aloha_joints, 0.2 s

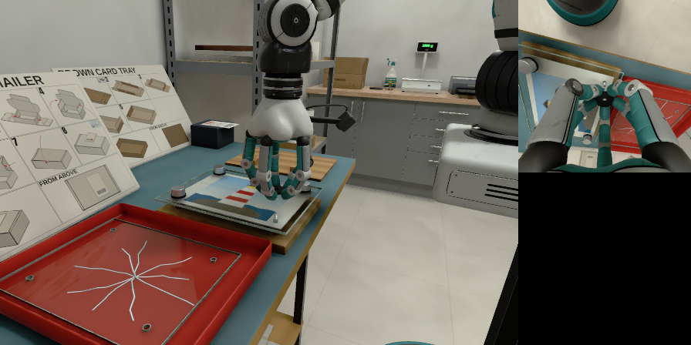R joints -44 17 117 0 47 -11, 391 322 105, 0 0 -100, 57 82 0, 24, tips 0 -19 145, 18 -6 146, 12 16 146, -12 17 146, -19 -6 146. Torso joints 662. Base. Camera 168 779 315, 46 -82 -34, -87 -50 3
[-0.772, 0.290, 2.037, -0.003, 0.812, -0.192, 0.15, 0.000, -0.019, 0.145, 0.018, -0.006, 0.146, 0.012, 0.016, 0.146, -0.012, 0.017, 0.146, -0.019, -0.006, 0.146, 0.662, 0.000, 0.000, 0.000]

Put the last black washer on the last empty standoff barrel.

[-0.771, 0.313, 2.044, 0.000, 0.781, -0.192, 0.06, 0.000, -0.012, 0.142, 0.009, -0.004, 0.141, 0.003, 0.008, 0.140, -0.005, 0.008, 0.140, -0.009, -0.001, 0.140, 0.662, 0.000, 0.000, 0.000]
